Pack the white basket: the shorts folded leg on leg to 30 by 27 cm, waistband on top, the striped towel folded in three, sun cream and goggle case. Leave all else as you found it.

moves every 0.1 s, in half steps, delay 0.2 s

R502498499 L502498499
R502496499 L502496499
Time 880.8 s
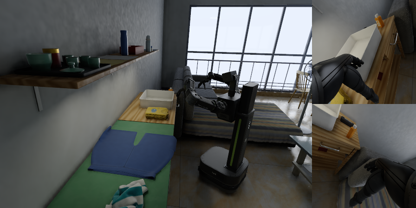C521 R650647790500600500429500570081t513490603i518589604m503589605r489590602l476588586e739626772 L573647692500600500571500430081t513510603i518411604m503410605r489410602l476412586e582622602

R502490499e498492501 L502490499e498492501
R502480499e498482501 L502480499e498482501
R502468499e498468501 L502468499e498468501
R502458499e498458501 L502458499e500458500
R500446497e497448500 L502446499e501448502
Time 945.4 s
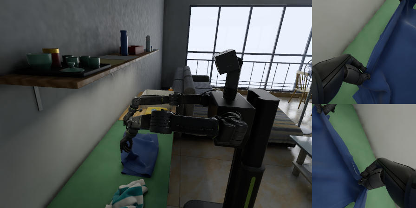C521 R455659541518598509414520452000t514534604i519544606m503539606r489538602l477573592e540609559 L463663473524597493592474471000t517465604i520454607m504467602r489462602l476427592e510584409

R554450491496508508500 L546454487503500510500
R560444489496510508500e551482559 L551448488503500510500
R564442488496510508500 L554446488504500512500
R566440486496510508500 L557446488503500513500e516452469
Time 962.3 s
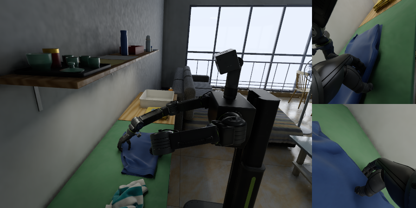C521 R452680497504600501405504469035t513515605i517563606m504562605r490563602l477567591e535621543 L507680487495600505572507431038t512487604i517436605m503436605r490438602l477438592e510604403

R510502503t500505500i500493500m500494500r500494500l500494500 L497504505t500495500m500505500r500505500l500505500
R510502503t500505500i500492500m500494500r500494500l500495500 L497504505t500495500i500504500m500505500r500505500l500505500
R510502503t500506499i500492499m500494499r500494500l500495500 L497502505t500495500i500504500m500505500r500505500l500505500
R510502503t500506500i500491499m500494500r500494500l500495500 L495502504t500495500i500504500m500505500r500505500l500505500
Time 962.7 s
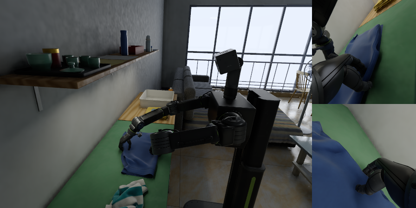C521 R453680498504600501405504469024t513520605i517555606m504556606r490554603l477559591e536621544 L506680488495600505572507431028t512482605i517441605m503441605r490445602l477445592e510604404

R510502503t500506500i500491499m500494500r500494500l500495500 L495504504t500494500i500504500m500505500r500505500l500505500
R510502503i500492500m500494500r500494499l500495500 L495504504t500495500i500504500m500505500r500505500l500505500
R511502501t499507499i500491498m500493499r500494499l500495500 L497504505t500494500i500504500m500505500r500505500l500505500
R510504503t499508499i500491498m500493499r500494500l501495500 Lt500494499i500504500m500505500r500505500l500505500
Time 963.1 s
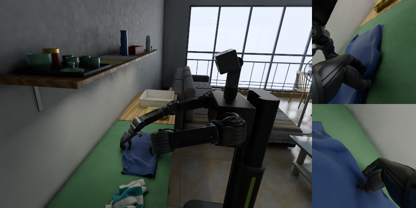C521 R454680498503600501405504469014t513523605i517549606m504551606r489548603l476554591e537621545 L505680489495600505572507431019t512477605i517445605m503446605r490450602l477451592e510604404

Rm500494499r500495500l501495500 L498504501t500493499i500504500m500505500r500505500l500505500
Rt500507499i500495498m500494499r500495500l500495500 L500504500t500493499i500504500m500505500r500505500l501505500
Rt500502499i500498499m500494499l500495500 Li500504500m500505500r500506500
Rm500493499l500495500 Lt500494500i500505500m501500500
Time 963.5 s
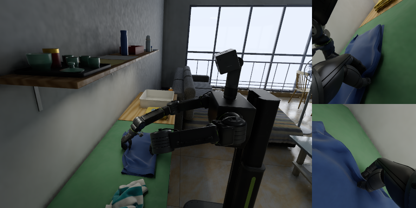C521 R455680498504600501405504469003t513528605i518543606m504545606r489541602l477547592e537621546 L504680490495600505572507431009t513472605i517450605m503451605r490457603l476458592e510604405

Rt502520493i498490496m500495496l500495500 Lt500493500i500505500m500499500
Rt504536482i498482491m501491493 Lt500497500i500506500
Rt507545470i497475485m501488491 Lt500487496i500507498m500504499r500499499l500498500
Lt503469485i499517492m501510496r500500499l500499500
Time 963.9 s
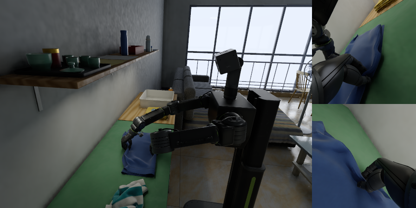C521 R455680498504600501405504468001t513528605i517542605m503543606r489538602l476541592e537621546 L504680490495600505572507431006t513471606i517452606m503451605r490461603l477460592e510604405

Rt507543471 Lt506457472i498525486m501514494
Ri497475485 Lt506456469i498526485m501514493
Rt507543471i497474485 Lt506457469
hold
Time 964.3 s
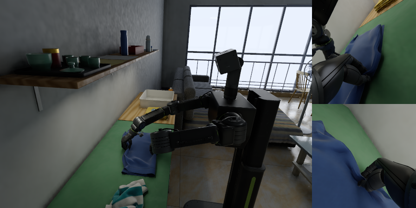C521 R456680499504600501405504468000t513530604i518543606m504543605r489539602l476540592e537621547 L504680490495600505572507431001t514467605i518454606m504454605r489460602l477459592e510604405

hold
R503498500m501486492 L500500497
R503492500 L502494499
R501480502500500503500 L502482499
R500466500 L502468499e496470498
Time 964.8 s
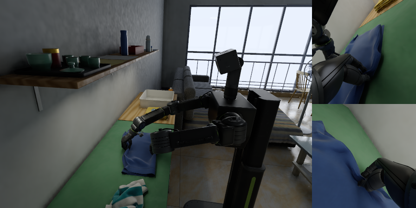C521 R456680498504600501405504468000t513530604i518543606m504543605r489539602l476540592e537621547 L505680490495600505572507431000t514466604i518454606m501455605r489460603l477459592e510604405

R500454500498500504500 L503456498
R502448499 L504450499
R503448500498500504500 L504448499
R500448500 L504448499
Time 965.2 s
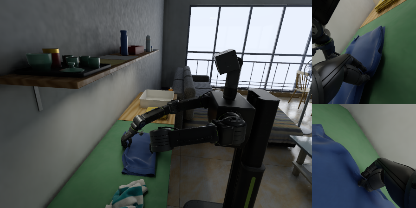C521 R455677499503600501405503468000t513530604i518543606m502543605r489538602l476540592e537620548 L504677490495600505572507431000t514466604i518453606m501455605r489460603l477459592e510601405

R502454499500500503500 L504454499
R502462499 L504462499
R502474499e497484502 L504476499i498527485
L503486500
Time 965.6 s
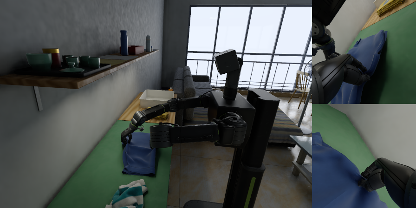C521 R455669499501600500405501468000t513530604i518543606m502543605r489538602l476539592e537617550 L505669490495600505572507431000t514466604i518453606m501455605r489460603l477459592e509595403

hold
hold
hold
hold
